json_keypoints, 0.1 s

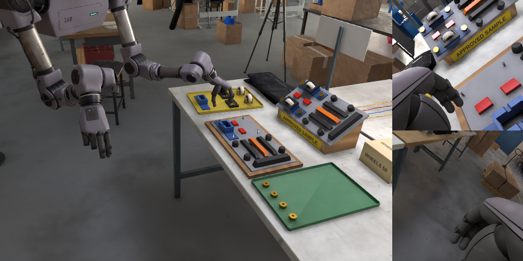R 443 -300 214, 0 0 -100, 79 -61 0, 29, tips 15 25 124, 22 69 125, 5 69 125, -11 40 66, -27 38 60. L 507 356 124, 1 -2 -100, -63 -78 1, 52, tips 15 -13 124, 23 -80 126, 5 -80 126, -11 -40 65, -27 -37 59. Base. Camera 1100 -874 773, -44 74 -50, 86 52 2
{"right": {"points": [443.1, -300.3, 333.6, 424.0, -285.1, 213.6, 462.8, -314.8, 213.6], "thumb": [15.3, 24.7, 123.9], "index": [22.4, 68.5, 125.1], "middle": [5.0, 68.7, 125.3], "ring": [-11.3, 40.0, 66.2], "little": [-27.1, 37.7, 59.7]}, "left": {"points": [505.9, 357.8, 244.2, 484.2, 327.8, 124.5, 529.8, 384.0, 124.0], "thumb": [15.0, -12.9, 124.4], "index": [23.5, -80.2, 125.5], "middle": [5.0, -80.5, 125.6], "ring": [-11.3, -39.8, 65.0], "little": [-27.0, -37.3, 58.9]}, "base": [0.0, 0.0, 0.000]}

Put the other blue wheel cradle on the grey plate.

{"right": {"points": [443.1, -300.1, 333.6, 423.9, -285.0, 213.6, 463.0, -314.9, 213.7], "thumb": [15.4, 24.8, 123.9], "index": [22.7, 68.4, 125.1], "middle": [5.0, 68.0, 125.3], "ring": [-11.5, 39.9, 65.7], "little": [-27.1, 37.8, 59.1]}, "left": {"points": [468.6, 390.2, 249.2, 445.8, 361.1, 129.4, 492.3, 416.6, 129.0], "thumb": [15.1, -12.6, 124.4], "index": [23.2, -80.1, 125.5], "middle": [5.0, -80.4, 125.7], "ring": [-11.3, -39.7, 65.8], "little": [-27.3, -37.5, 58.6]}, "base": [0.0, -0.1, 0.000]}
